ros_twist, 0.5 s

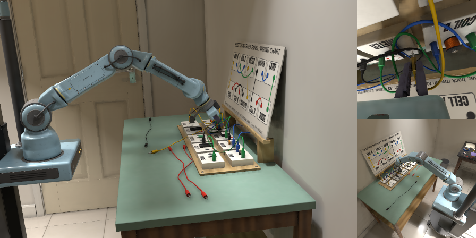R 815 26 879, 57 -2 -82, 4 100 1, 11. Base. Camera 468 -1476 1304, 11 96 -25, 99 -12 -6

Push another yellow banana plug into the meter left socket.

twist: {linear: {x: -0.019, y: -0.011, z: 0.004}, angular: {x: 0.00, y: 0.00, z: 0.00}}
gripper: {position: 0.000}
cmd_vel: {linear: {x: 0.000, y: 0.000}, angular: {z: 0.000}}
